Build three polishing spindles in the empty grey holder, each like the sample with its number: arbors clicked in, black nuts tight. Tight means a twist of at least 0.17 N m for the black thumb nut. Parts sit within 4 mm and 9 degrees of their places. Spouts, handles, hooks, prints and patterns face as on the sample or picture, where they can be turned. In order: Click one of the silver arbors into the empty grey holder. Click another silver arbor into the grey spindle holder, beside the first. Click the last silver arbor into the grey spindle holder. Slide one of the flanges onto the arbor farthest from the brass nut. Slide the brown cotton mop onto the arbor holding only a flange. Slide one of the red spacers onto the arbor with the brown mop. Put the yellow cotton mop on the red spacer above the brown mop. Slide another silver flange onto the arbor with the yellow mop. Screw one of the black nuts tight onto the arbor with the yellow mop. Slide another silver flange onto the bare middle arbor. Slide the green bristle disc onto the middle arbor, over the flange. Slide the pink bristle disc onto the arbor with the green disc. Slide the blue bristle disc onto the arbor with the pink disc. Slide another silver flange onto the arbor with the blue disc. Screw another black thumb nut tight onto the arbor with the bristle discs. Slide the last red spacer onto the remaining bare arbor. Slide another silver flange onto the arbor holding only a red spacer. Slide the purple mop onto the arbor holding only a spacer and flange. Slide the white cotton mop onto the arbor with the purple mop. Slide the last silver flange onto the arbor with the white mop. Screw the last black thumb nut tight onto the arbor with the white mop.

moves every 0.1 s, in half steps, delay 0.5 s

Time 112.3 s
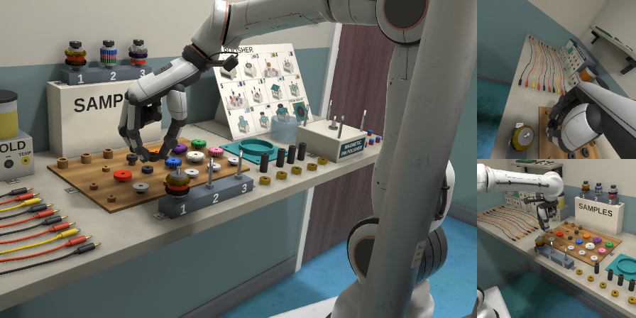C521 R469587480499600500402499478017t521546676i533585678m509584678r486560580l469559572e569504413

hold
hold
hold
hold
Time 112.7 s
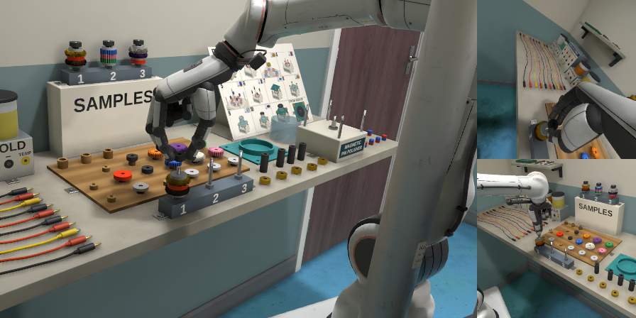C521 R479585474499600500400499491017t521546676i533585678m509584677r486560580l469559572e576505404

hold
R500500502
hold
hold
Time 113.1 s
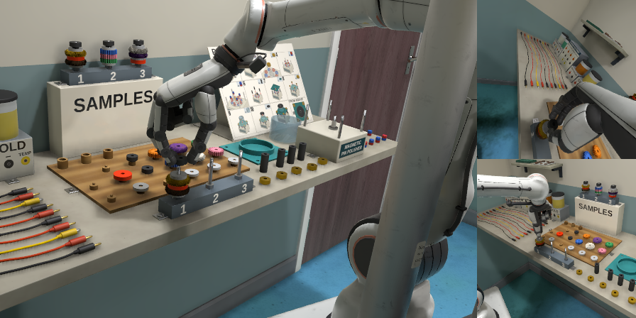C521 R479586474500600500400500490017t521546676i533585678m509584677r486560580l469559572e576505404

hold
R500500500t503518495i499490497m500491496r499501499
R498502500t503520494i498489496m500490495
R498506500t503521494i498489496m499489495
R500506500i498489496
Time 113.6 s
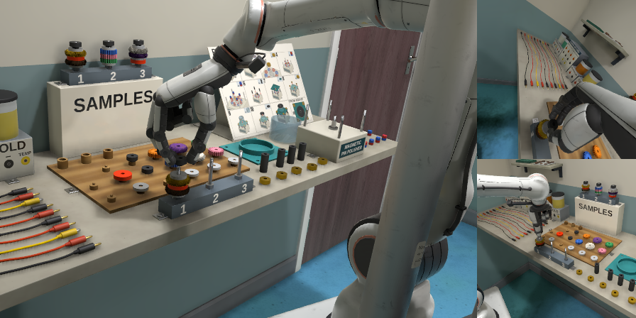C521 R479586475500600500400500490017t521546676i533585678m509584677r486560580l469559572e576505405

R500506500
R500506500
R502506500
R502508500
R502508500
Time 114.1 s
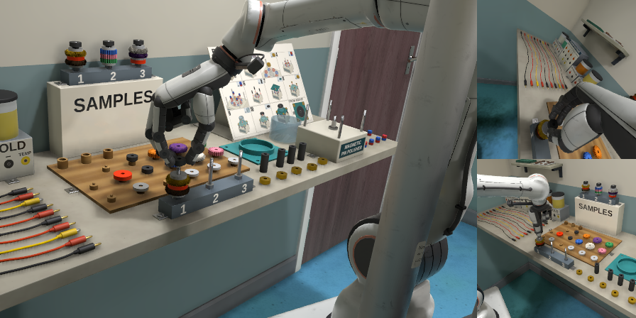C521 R478587475500600500400500490016t521546676i534585678m508583677r485561579l469559572e575505405

R502510500
R502508500
hold
hold
